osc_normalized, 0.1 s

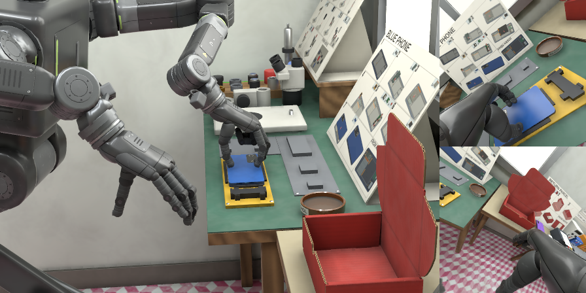R 375 -391 868, 0 0 -100, 100 0 0, 96, tips 15 -12 123, 21 106 124, 4 106 125, -13 107 122, -28 104 102. L 463 35 785, 2 1 -100, -98 -17 -2, 42, tips 15 -18 124, 24 -75 125, 6 -75 125, -10 -40 66, -22 -39 60. Base. Camera 649 -1332 1329, -16 92 -35, 99 15 -5

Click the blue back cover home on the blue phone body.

[-0.003, 0.000, 0.001, 0.000, 0.000, 0.000, -1.00, 0.000, 0.000, 0.000, 0.000, 0.000, 0.000, 0.000, 0.000, 0.000, 0.000, 0.000, 0.000, 0.000, 0.000, 0.000, -0.001, 0.000, -0.018, 0.000, 0.000, 0.000, 0.12, 0.000, 0.000, 0.000, 0.000, 0.000, 0.000, 0.000, 0.000, 0.000, 0.000, 0.000, 0.000, 0.000, 0.000, 0.000, 0.000, 0.000, 0.000]
